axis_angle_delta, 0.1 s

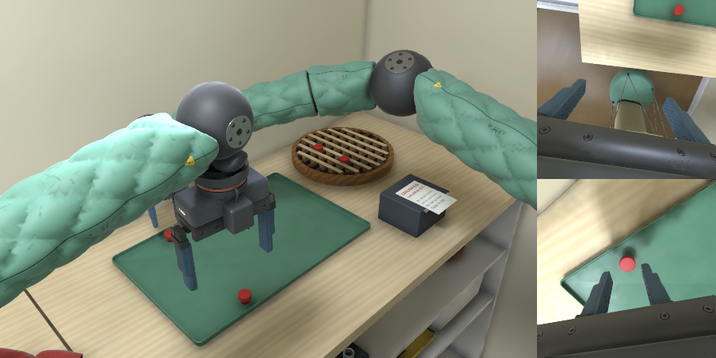R 944 95 68, 0 0 -100, -22 -98 0, 42. L 507 184 297, 0 0 -100, 0 -100 0, 110. Camera 31 442 769, 69 -48 -54, -59 -81 -4

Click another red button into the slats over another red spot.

right position: 0.0 0.1 -0.3; rotation: 0.93 -0.30 0.21 0.3
left position: 0.0 -0.1 0.0; rotation: 0.79 -0.60 0.12 0.1
